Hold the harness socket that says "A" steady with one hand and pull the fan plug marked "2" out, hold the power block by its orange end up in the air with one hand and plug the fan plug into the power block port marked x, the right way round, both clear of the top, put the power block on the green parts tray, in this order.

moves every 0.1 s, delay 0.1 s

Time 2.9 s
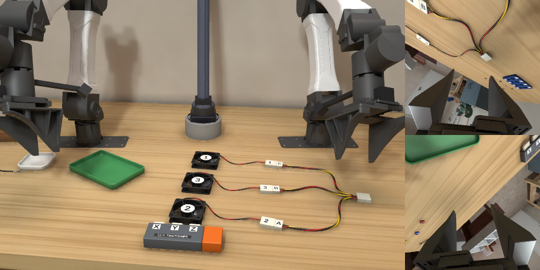C524 R426585420509583445580461455075 L578592422495578438595522520075

hold
R507500499499496500500 L498501498501504499500
R517500496497490501467 L494502495503511497463
R531501493495481502500 L489503491505521494500
R545503490493474503500 L483503486507530492500
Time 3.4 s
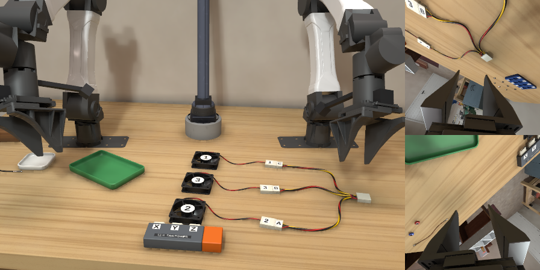C524 R430585419513582444584461462053 L576593422492580441597519512043

R553504488492469504500 L480503485507535492500
R555504488491467504500 L479504485507538493500
R555504488490466504500 L478505486506539494500
R556503487489466503500 L477506485505540496500
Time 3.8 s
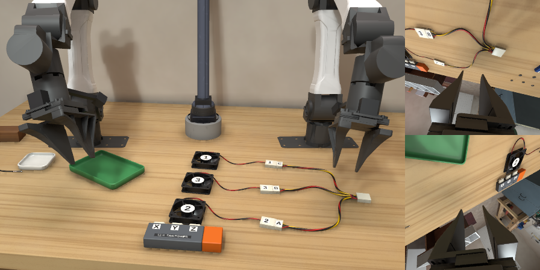C524 R449586415531577444593463502042 L569594416477586455595510469038

R558501486488466502500 L477506485503540498500
R558500487488467502500 L478506484502540499500
R559500488487467502500 L477506484501540501500
R558500488487467501500 L477506482500541503500
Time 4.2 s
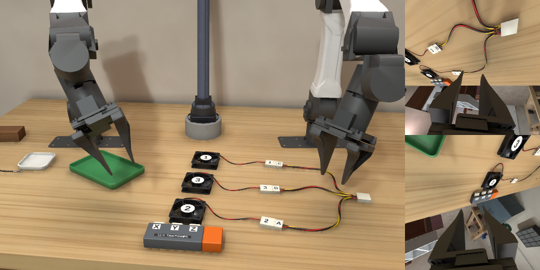C524 R471587410552570450584470546042 L561596409461588474567508426038

R557501489487467500500 L477505482499540505500
R557501489487468500500 L477505482498539507500
R557502489486468499500 L476505484497538509500
R558502489486468498500 L476505484496538511500
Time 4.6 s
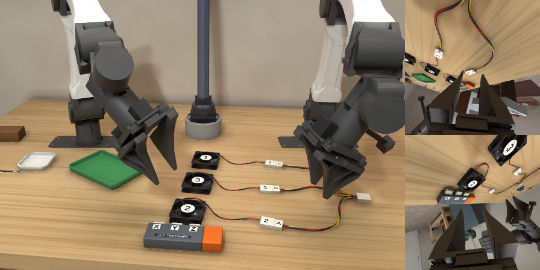C524 R495587405572561467553483583042 L552599402446584499515509401038

R554503491487470498500 L478504485496534512500
R548503493488474498500 L482504487496528511500
R537504496491480498500 L486503490497521509500
R525504498494487499500 L490502493498514507500
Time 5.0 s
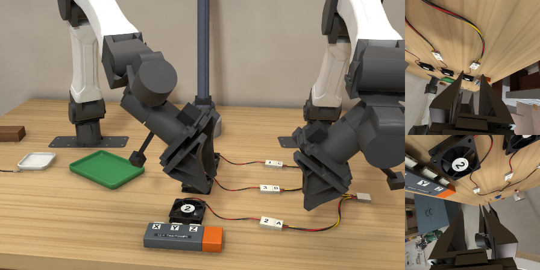C524 R512588402582554482524496597042 L546600397439577516478503402038

R515503499497492499500 L493501496499508505500
hold
hold
hold
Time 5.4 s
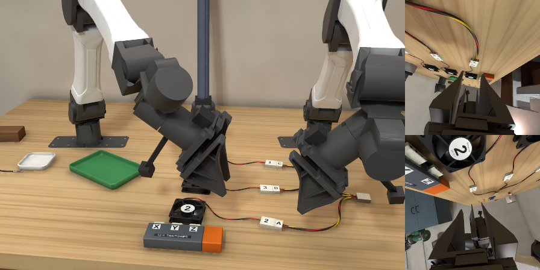C524 R517588401584552487515500599042 L544600396436574521469500405038

hold
L494508501499501501500
L489516502
L485523504499501501500
L484523504499501502500
L486521504
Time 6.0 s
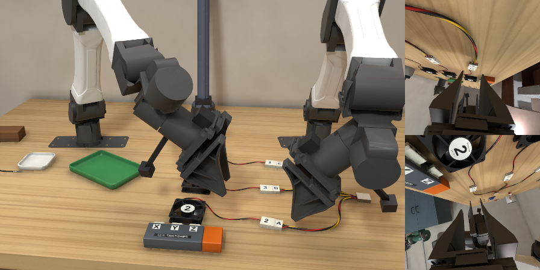C524 R517588401584552487515500599042 L541605396436574520468498405038

L489517505
L492513505
L495511504
hold
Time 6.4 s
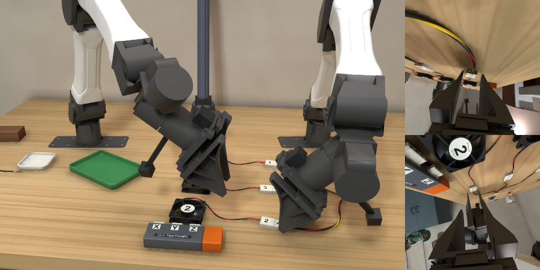C524 R517588401584552487515500599042 L536611397435574519468496405038

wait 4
L497503502
L497501503500500500500
hold
L498502502500500500462
hold
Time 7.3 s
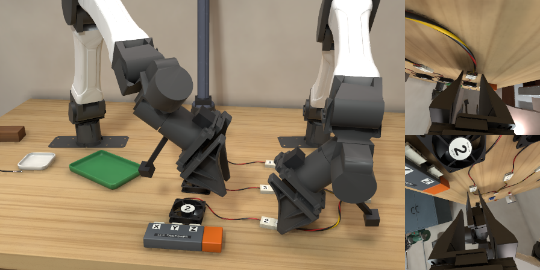C524 R517588401584552487515500599042 L536612397435574519468496405038

hold
hold
L498499503
L498491503501499503500
L497481503503497508500
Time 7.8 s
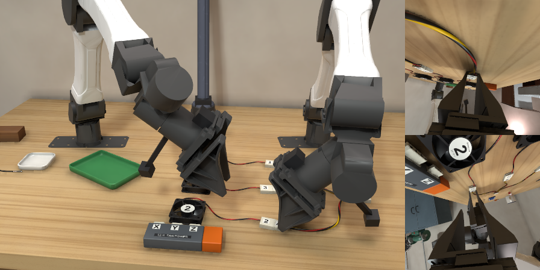C524 R517588401584552487515500599042 L536611397435574518469496405022

L494469505505493517500
L494463504506489525500
L495465502504489525500
L496472502504491520500
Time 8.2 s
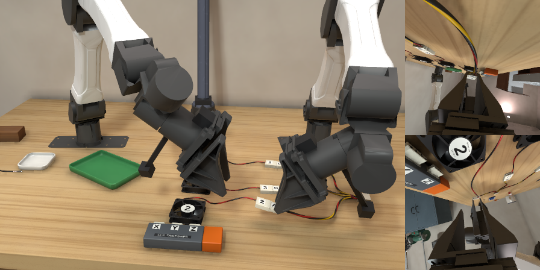C524 R517588401584552487515500599042 L535601399418556516479496402022

L497483501503494512500
L499491500501497506500
hold
hold
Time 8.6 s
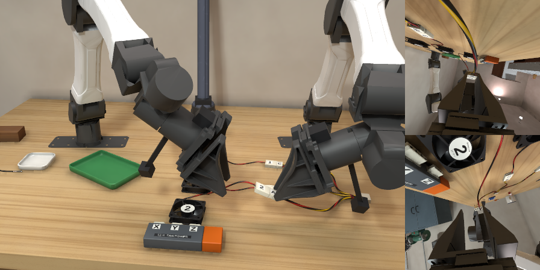C524 R517588401584552487515500599042 L534596399411544512485497401022

hold
R510501502498498499500 L499497500
R520500502496498496500
R529499502493497494500 L501498499
R534500502493498494500
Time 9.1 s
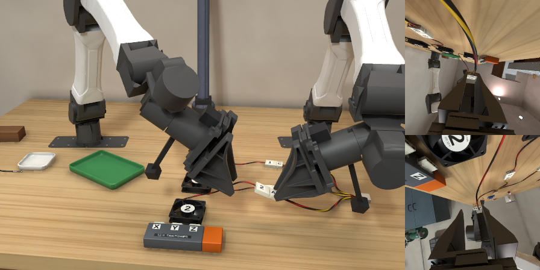C524 R522588401586549487513503599042 L534597399411544512485497401022

R532504500495498496500
R527508498498499498500 L499498500500500501500
R519507497
R514504498 L501498499
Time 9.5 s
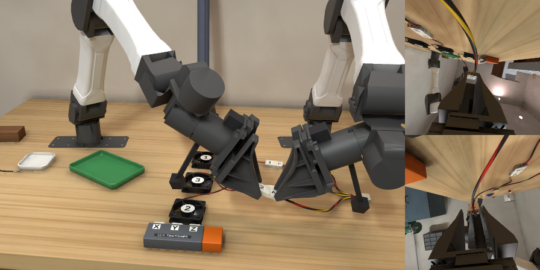C524 R532589401589544486511509599042 L534597400411544512485498401022

R508501499
hold
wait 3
R501499501
R501498504
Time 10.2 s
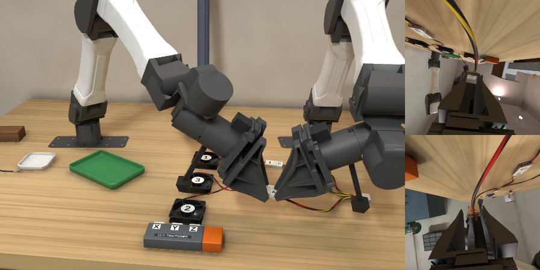C524 R535590401589544486511509599042 L534597400411544512486498401022

hold
hold
R500497501500500500460
R500497501500500500460
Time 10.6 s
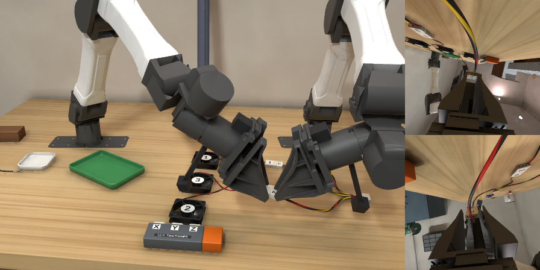C524 R535590402589544486511508599042 L534597400411544512486498401022

R500496501500501500460
hold
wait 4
R492493499501502501500 L506503496499499496500
R483491498502504502500 L513507495498499492500
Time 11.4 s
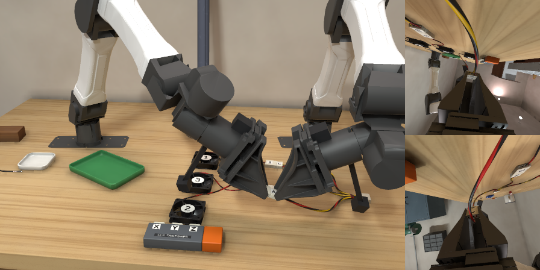C524 R534590402588545486512508599023 L534597400411544512486498401022

R477491500503505504500 L520511494498498488500
R470492499504506506500 L528516492498497484500
R466495498506507507500 L535522490498496480500
R462498497507508508500 L542528487497496477500
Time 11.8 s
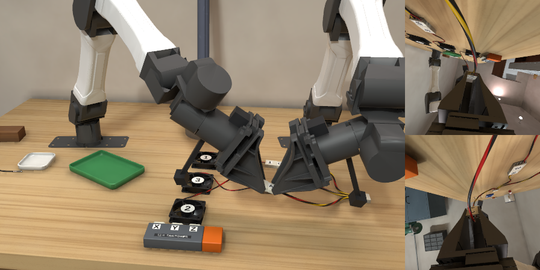C524 R532587402588546484513508599023 L533594400411545512486498401022

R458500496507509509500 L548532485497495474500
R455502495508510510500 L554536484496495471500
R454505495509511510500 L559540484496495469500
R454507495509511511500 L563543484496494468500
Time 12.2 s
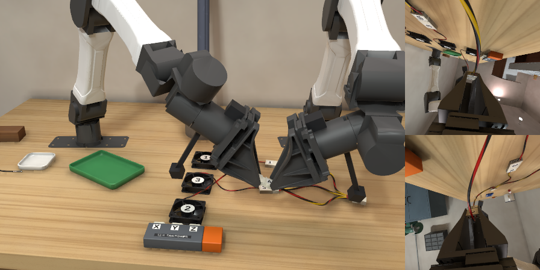C524 R528586403586549483515507599023 L536595400415551511486499401022

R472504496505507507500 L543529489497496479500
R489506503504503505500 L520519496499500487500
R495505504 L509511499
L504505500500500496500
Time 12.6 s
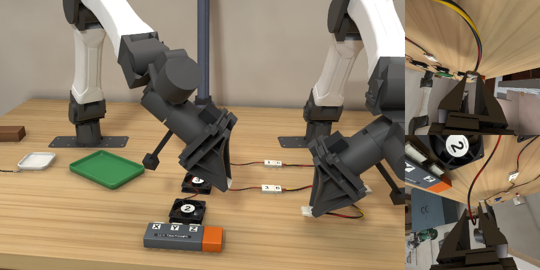C524 R517588400579557479524502597023 L551604396428570506491499400022

hold
hold
hold
hold
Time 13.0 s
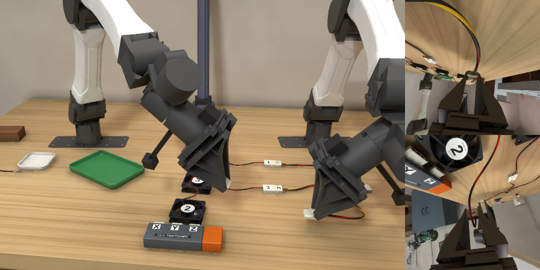C524 R517588401579557479524501597023 L551605396430571506491499400022

hold
hold
hold
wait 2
R493498502498508501500 L490502501499505499500
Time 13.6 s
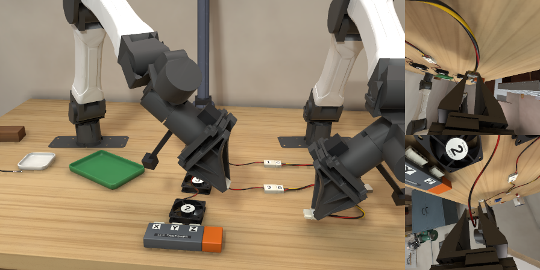C524 R517588401579557479524501597023 L551605396430571506491499400022

R485496504497516502500 L479504502499510498500
R475495507495526501500 L469506503498514498500
R470492508493533499500 L467508503498515498500
R465492510492538495500 L472511503498513498500
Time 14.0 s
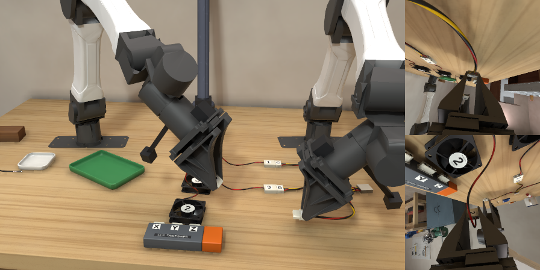C524 R512587402573558464541505591023 L544606397432572512481498402022

R465491510491538491500 L480513501498509499500
R465492509490536488500 L489512500499505499500
R469492508490532487500 L495509499
R474493507492526487500 L498506499
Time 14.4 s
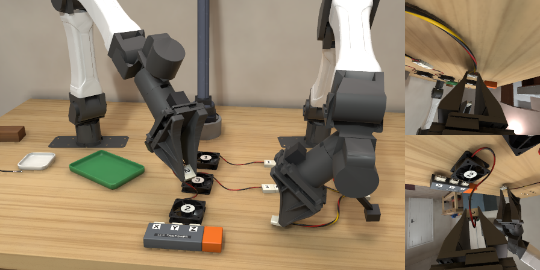C524 R497584406547545424583507555023 L536611398435574519469497405022

R481493506493520488500
R487494504494513491500
R492495502496508493500
R497496501497504496500
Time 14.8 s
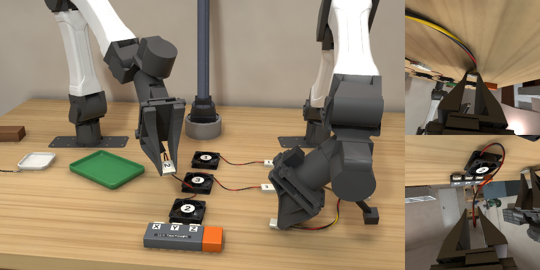C524 R490583408532535412594500534023 L536611397435574519469497405022

R500497501 L499503500500501500516
hold
hold
hold
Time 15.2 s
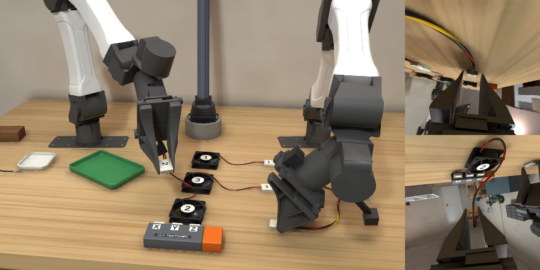C524 R489583408530533410595498531023 L536612398435574519468497405038

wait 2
L503491498
L504480496
L490474490499497500500
L475475484499493500528
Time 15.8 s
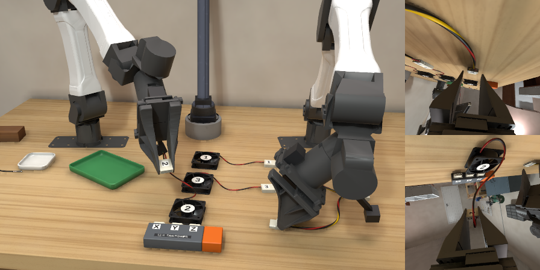C524 R490583408530533410595498531023 L537609397435574520468497405038

L462481481499491500500
L454487480500491501500
L453494482500491501500
L458498485501492500500
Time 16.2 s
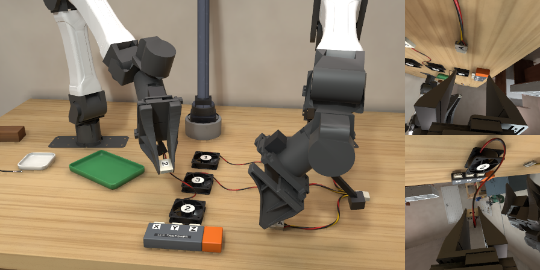C524 R490583408530533410595498531023 L524601390433574512478496403066

L468500490501494500500
L478500493500496500500
L489500497
hold
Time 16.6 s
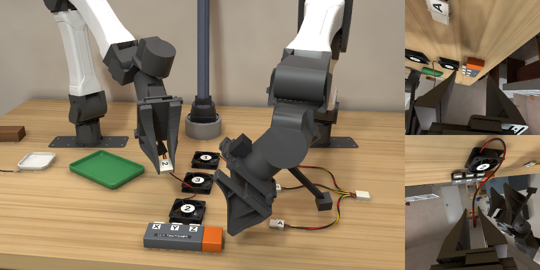C524 R490583408530533410595498531023 L512600386432573507486497401066

L498500498
hold
hold
hold
